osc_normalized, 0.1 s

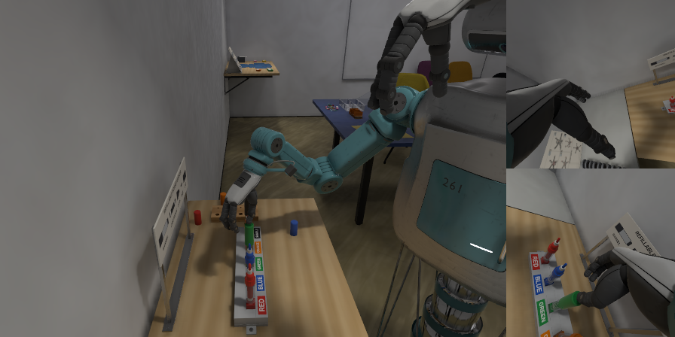R 499 -348 982, -1 0 -100, 99 14 -1, 32, tips 15 23 124, 24 70 125, 7 71 125. L 471 28 1382, 0 0 -100, -100 0 0, 96, tips 15 12 123, 21 -106 124, 4 -106 125. Base. Camera 834 252 1465, -48 -77 -43, -85 53 -1

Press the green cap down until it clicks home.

[0.002, 0.001, 0.022, 0.000, 0.000, 0.000, 0.23, 0.000, 0.000, 0.000, 0.000, 0.000, 0.000, 0.000, 0.000, 0.000, 0.000, 0.000, 0.000, 0.000, 0.000, 0.000, -1.00, 0.000, 0.000, 0.000, 0.000, 0.000, 0.000, 0.000, 0.000, 0.000, 0.000, 0.000, 0.000]
